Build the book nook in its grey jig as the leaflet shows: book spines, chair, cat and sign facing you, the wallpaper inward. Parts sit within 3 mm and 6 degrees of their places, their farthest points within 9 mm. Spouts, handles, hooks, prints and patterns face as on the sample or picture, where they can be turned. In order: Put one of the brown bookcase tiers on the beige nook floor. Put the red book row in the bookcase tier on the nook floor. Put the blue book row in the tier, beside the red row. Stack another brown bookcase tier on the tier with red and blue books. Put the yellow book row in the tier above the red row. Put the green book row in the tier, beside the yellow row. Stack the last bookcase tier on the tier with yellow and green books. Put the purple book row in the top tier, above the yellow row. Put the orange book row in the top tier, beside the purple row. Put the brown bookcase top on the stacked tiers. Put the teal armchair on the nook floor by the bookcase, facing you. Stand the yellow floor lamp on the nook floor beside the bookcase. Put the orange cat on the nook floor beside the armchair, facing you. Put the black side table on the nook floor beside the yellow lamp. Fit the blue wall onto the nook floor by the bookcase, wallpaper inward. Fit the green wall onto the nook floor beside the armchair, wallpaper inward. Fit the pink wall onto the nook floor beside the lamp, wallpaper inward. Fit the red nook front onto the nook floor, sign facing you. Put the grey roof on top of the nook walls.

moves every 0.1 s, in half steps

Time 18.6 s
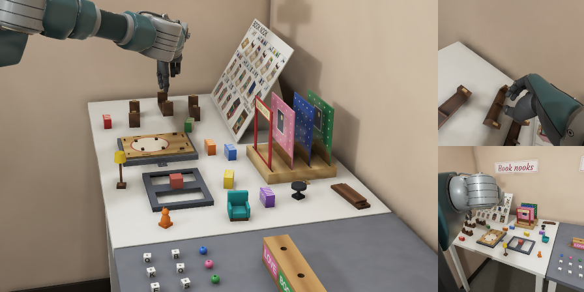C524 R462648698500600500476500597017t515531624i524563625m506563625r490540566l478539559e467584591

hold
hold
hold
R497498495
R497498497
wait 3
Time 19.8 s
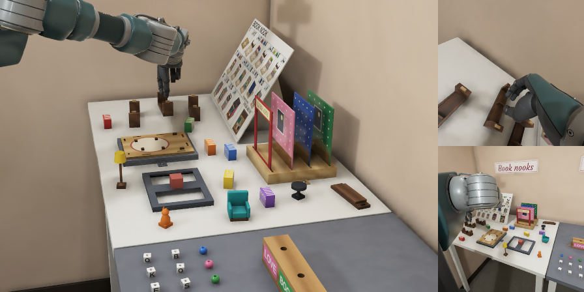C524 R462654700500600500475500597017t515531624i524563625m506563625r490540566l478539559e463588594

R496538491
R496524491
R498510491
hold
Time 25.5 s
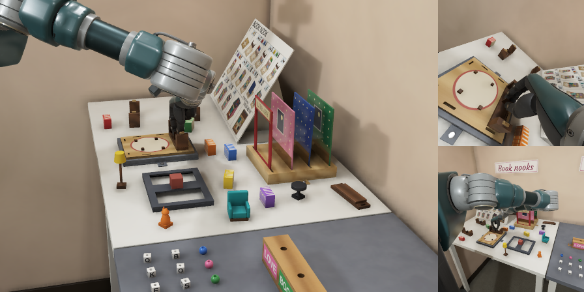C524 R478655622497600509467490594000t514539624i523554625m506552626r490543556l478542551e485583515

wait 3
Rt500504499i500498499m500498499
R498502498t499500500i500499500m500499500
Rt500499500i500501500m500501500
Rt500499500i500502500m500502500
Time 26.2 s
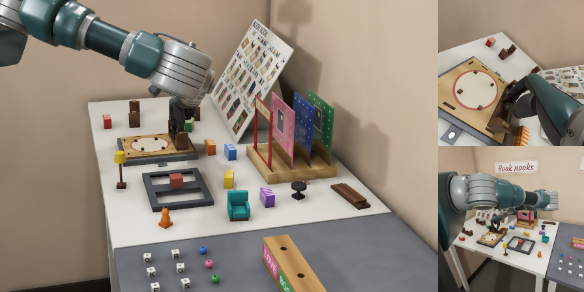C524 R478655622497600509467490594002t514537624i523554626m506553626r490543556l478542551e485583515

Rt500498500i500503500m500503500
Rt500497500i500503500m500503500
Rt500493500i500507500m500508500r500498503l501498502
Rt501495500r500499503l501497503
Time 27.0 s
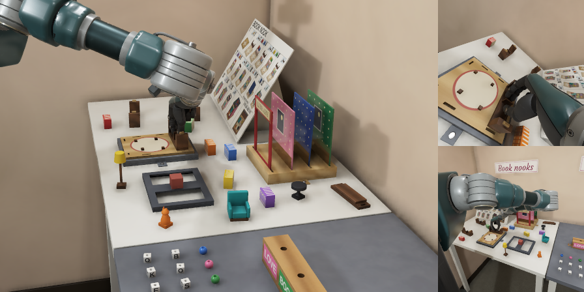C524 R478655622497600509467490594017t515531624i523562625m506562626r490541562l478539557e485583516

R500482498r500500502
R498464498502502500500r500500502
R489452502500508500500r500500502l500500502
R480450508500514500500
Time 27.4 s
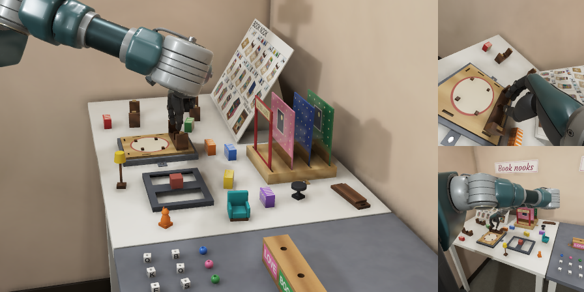C524 R476647623497600509471490595017t515531624i523563625m506562625r490541565l479539559e485580514

R466466515498524500500r500499501
R455486521496534499500r500499501
R449494526498538500500
R449494526500538500500
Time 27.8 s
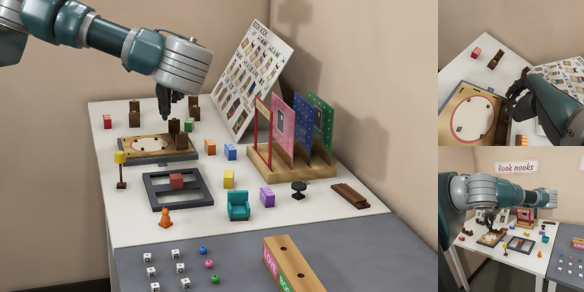C524 R467643628500600508495492600017t515531624i523563625m506562625r490540566l479539560e486581517

R450496524498538500500
R451496526498538500500t500497500i500503500m500503500e496544567
R451496528498538500500t500492500i500508500m500509500e494544574
R451498526498538500500t500489500i500511500m500512500
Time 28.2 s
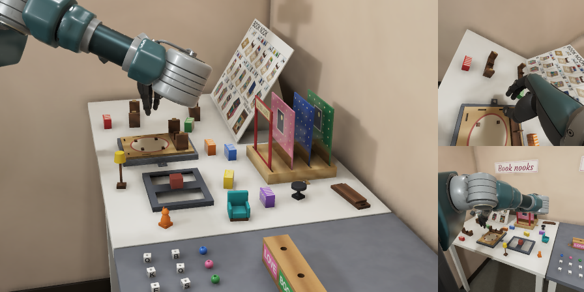C524 R457642634502600506523494597027t515526624i523568625m506568625r490540566l479539560e485590527

R451498526498538502500
R453500529500538502500
R455506529498538500500
R456510531498538500500
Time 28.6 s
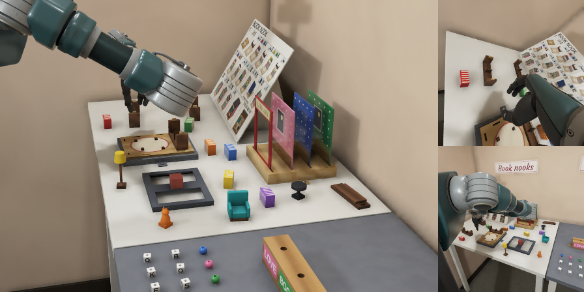C524 R447642641502600505550495586040t515520624i523574626m506575625r490540566l479539560e480601542

R458512532498538500500e460538598
R458512532498536502500e456532597
R458514534498536502500e449530593
R458514534498538502500
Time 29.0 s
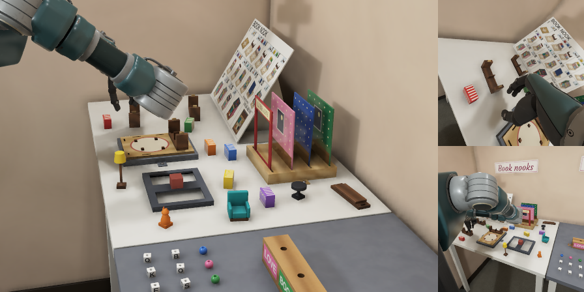C524 R439644648502600503570497572040t515520624i523574626m506575625r490540566l479539560e471608560

R460512532498538500500
R460512532498536500500
R460514532500536502500
R460514532500536502500
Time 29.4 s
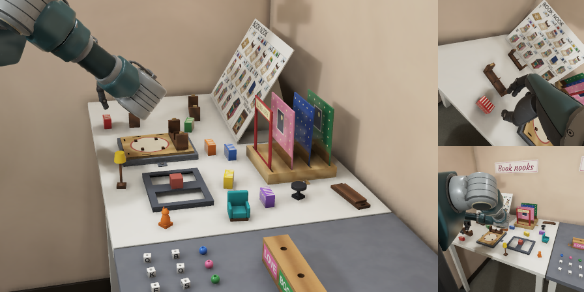C524 R429647657501600501589499546040t515520624i523574626m506575625r490540566l479539560e457614575

R463514531500536502500e434504569
R467512528500530500500e447492564
R478512518500522500500e465486548
R488512508500512500500e479486532
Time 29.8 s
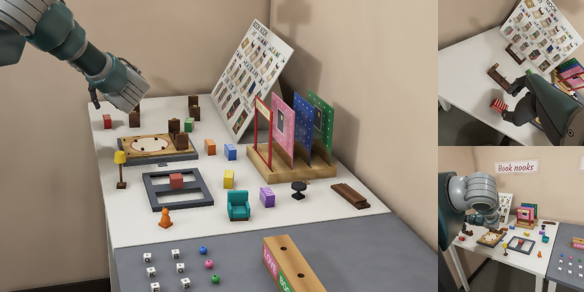C524 R423650663500600500596500527040t515520624i523574626m506575625r490540566l479539560e447614586

R494508501e487490520
R499504496
R499502496500500500500
hold
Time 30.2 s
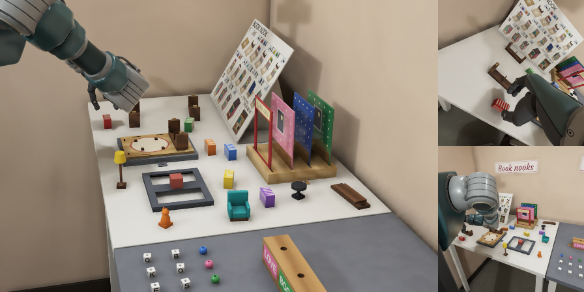C524 R422651663500600500596500526040t515520624i523574626m506575625r490540566l479539560e447614587

hold
hold
R499514496502502500500e499490514
R499528496e503486515
R501536496500502500500e502484517
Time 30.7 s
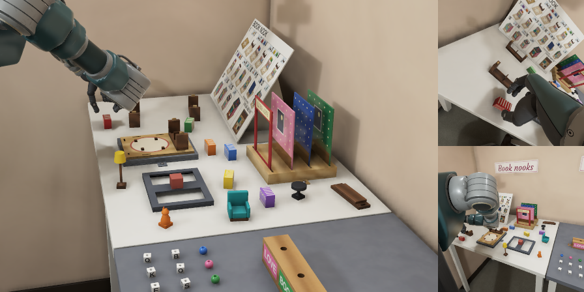C524 R422654663500600501597500526040t515520624i523574626m506575625r490540566l479539560e448613587

R501538496e500484516
R499532494e495492511
R501524494e490498508
hold
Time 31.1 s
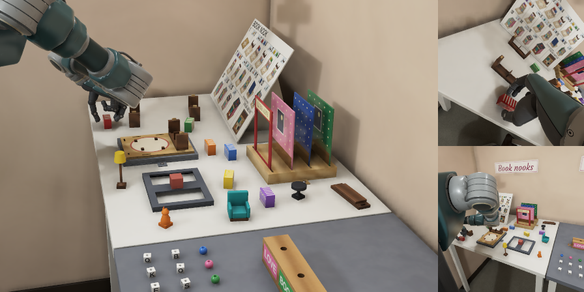C524 R422661662500600500597500525040t515520624i523574626m506575625r490540566l479539560e449612587

R498504498
hold
Rt500506500i500495500m500496500
R501500496
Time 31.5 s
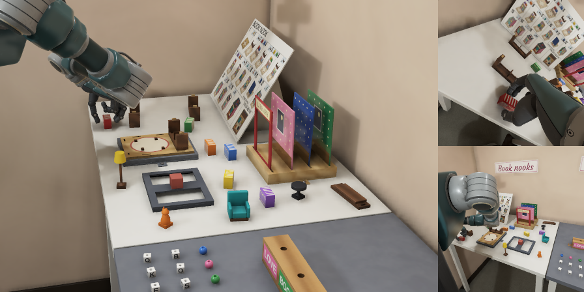C524 R422661663500600500597500525038t515521624i523573626m506574625r490540566l479539560e448612587

Rt500506500i500495500m500496500
Rt500505500i500494500m500496500
Rt500504500i500495500m500496500
Rt500504500i500494500m500496500
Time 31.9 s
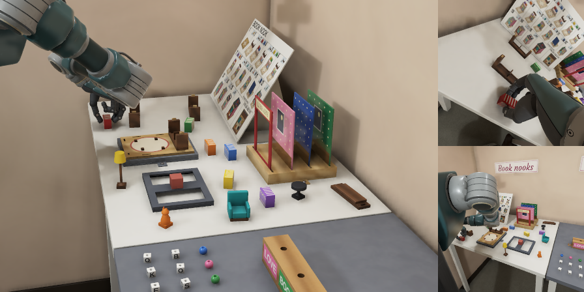C524 R422661663500600500597500525026t515527624i524567626m506569625r490540566l479539560e448612587

Rt500504500i500494500m500496500
Rt500504500i500494500m500496500
Rt500499500i500500499m500496501
Rm500496500
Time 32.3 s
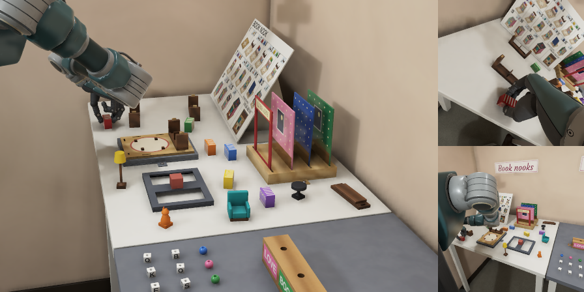C524 R422661663500600500597500525020t515529625i524562626m506564625r490540566l479539560e449612587

Rt500505499i499495499m500499500
Rt501514497i499491499m500498498r500500498l500500498
Rt502520495i499489498m500495497r500500497l501500497
Rt502520494i499489497m500493497
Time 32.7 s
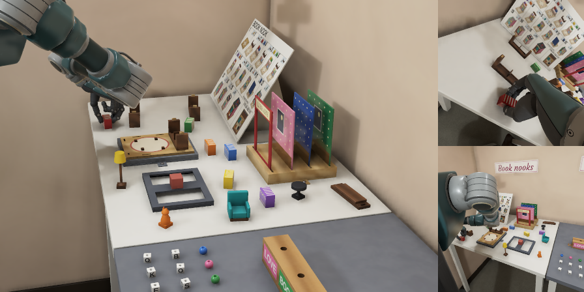C524 R422661663500600500597500525018t515530625i524562626m506564625r490540564l479539558e449612587

Ri498489496r500500497l501501497
Rr500500497
Rl500500498
Rt503518494i498489496r500500497l500500498
hold
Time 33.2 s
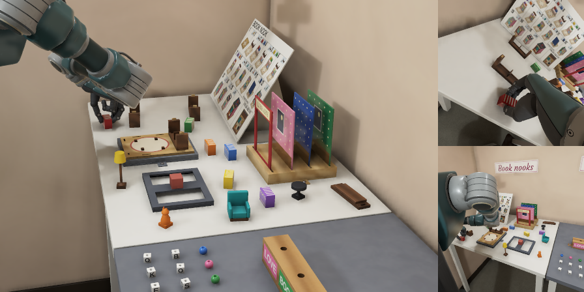C524 R422661663500600500597500525017t514531625i524561626m506563625r490540560l479539555e448612587

R501492496r500501497l500501498
R506476493
R518464483502502500500
R535456469r499501498l500501498
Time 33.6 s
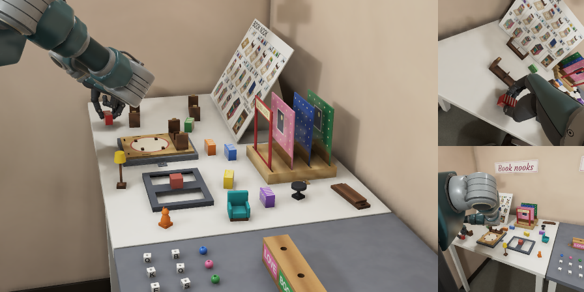C524 R424657661500600501597500525017t514530625i524561626m506563625r490541558l479540553e451611586

R555452455500504500500
R569450446500504500500e556476467
R578452441500504500500i498488496r500502499e560472458
R587456441500504498500e558474449
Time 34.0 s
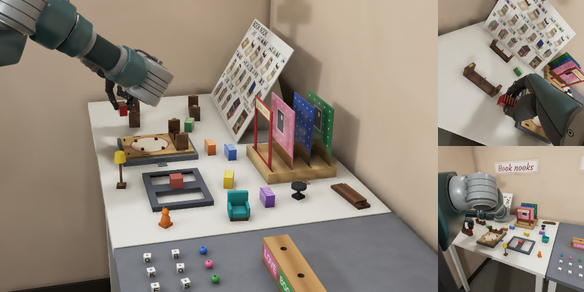C524 R438646651500600501598500522017t514530625i524561626m506563625r490542556l478541551e464607576

R589464442500506498500e553476444
R591470442500506500500e552472440
R593480441500504500500
R595490441500504500500
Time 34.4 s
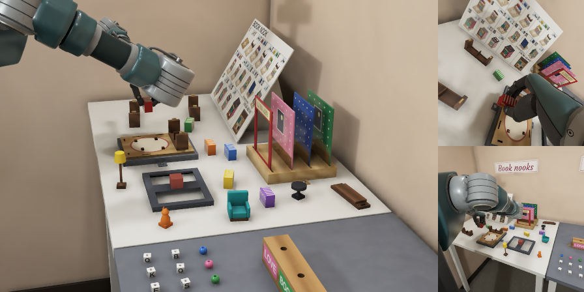C524 R458639639501600502598499519017t514530625i524561626m506563625r490543556l478541551e476601560

R590498446500504498500
R576502453e524478448
R555508465500502500500t504518494
R531516478
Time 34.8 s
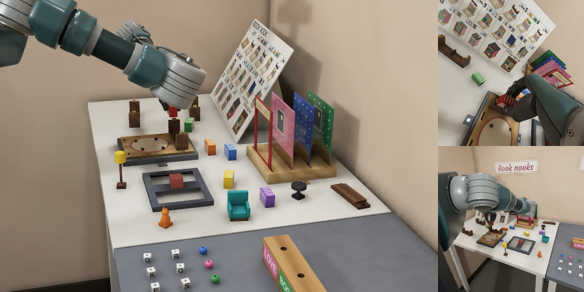C524 R474639629501600502599499517017t515530624i524561626m506563625r490543556l478541551e482597544

R515516489
hold
hold
hold
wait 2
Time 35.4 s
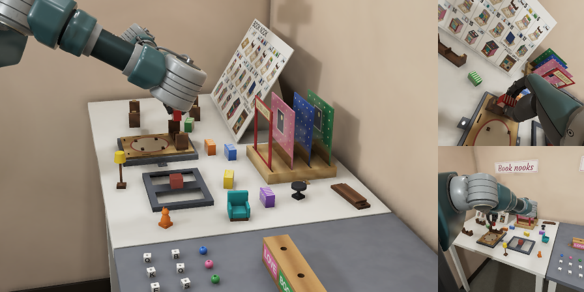C524 R476641628501600502599499516017t515530624i524561626m506563625r490543556l478541551e482597543

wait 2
R497510493500496500500
R498520489500494500500
R498522489502496500500
R499520494
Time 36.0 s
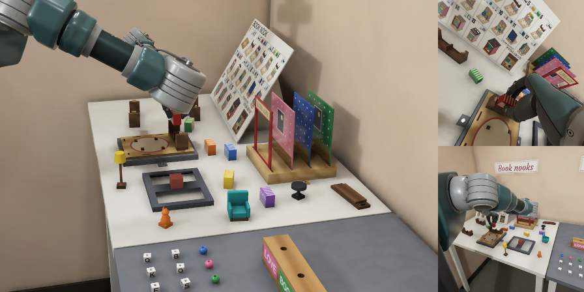C524 R476643627501600502598499519017t515530624i524561626m506563625r490543556l478541551e481598540

R500516500
R499514504
R498516502
R498520498
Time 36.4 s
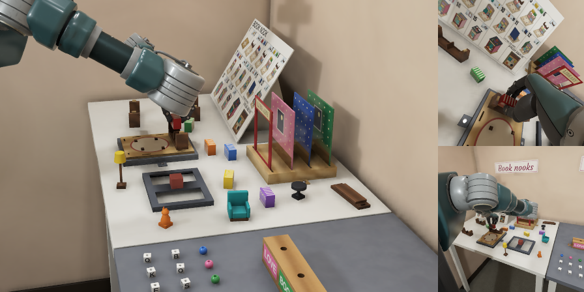C524 R476647628501600502598499519017t515530624i524561626m506563625r490543556l478541551e481600541

R499524496
R501526496
R501524496
R499518496e496502518
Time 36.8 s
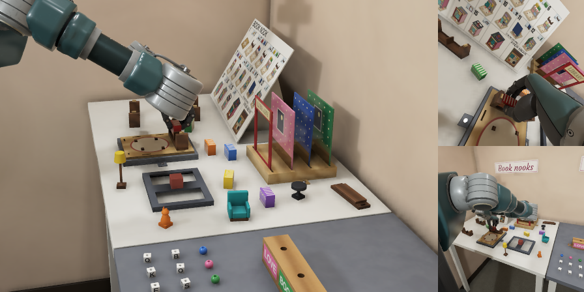C524 R476652628501600502598499519017t515530624i524561626m506563625r490543556l478541551e479601540

R499514496
R501510496
hold
Rt504517495i497487495
